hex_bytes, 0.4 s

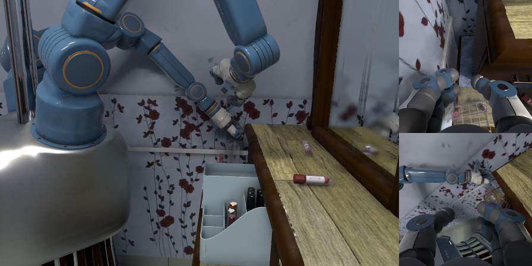R 78 99 884, -17 40 90, 74 66 -15, 33, tips 0 -28 116, 15 27 117, -16 27 117. L 146 304 1183, 72 69 -1, -1 0 -100, 17, tips 0 20 116, 15 -20 117, -15 -19 118. Camera 473, 0 25 97, 100 -2 0

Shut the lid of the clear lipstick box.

800800800800800800B728008008008008008008008008007D37C7951800800800E538007EB7F38008067F38008077F4
